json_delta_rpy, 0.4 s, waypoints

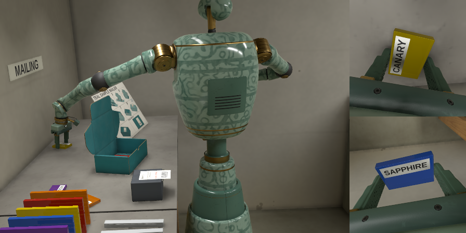R 423 -236 67, 27 -2 -96, 8 100 0, 86. L 286 761 14, 8 11 -99, -82 58 0, 58. Base. Camera -1647 548 634, 95 -20 -26, -22 -98 -5

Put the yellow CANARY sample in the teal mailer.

{"right": {"position": {"x": 0.1, "y": -0.3, "z": -0.6}, "rotation": {"roll": -0.2, "pitch": 0.2, "yaw": 0.7}, "grip": 0.71}, "left": {"position": {"x": 0.0, "y": -0.5, "z": 11.5}, "rotation": {"roll": 0.2, "pitch": 0.0, "yaw": -0.4}, "grip": 0.45}, "base": {"forward": 0.0, "left": 0.2, "turn_left": -0.1}}
